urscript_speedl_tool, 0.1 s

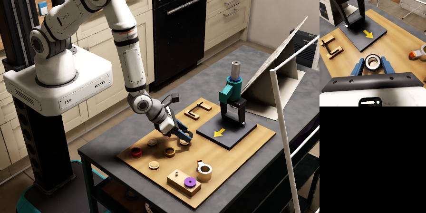R 74 913 1114, 68 72 11, 17 0 -99, 50. Base. Camera 969, -1 58 81, 100 2 0

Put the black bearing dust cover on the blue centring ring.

speedl(in_tool([0.187, -0.017, -0.108, 0.07, 0.00, -0.08]), a=5)
rq_move(161)
set_base([0.000, 0.000, 0.00])
